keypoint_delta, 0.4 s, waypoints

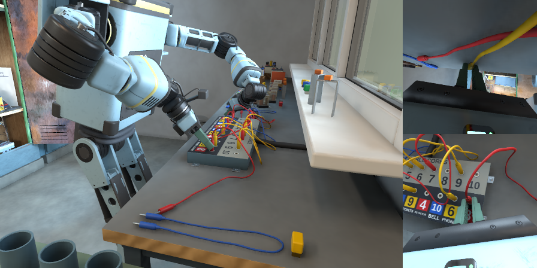R 27 290 775, 63 77 8, 12 0 -99, 11. L 135 332 1305, -46 64 61, -80 0 -60, 11. Base. Camera 347, 1 32 95, 100 -2 0

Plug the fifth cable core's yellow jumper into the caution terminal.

R498497500499499513502500487 L495445500521522488503522475 B500500500
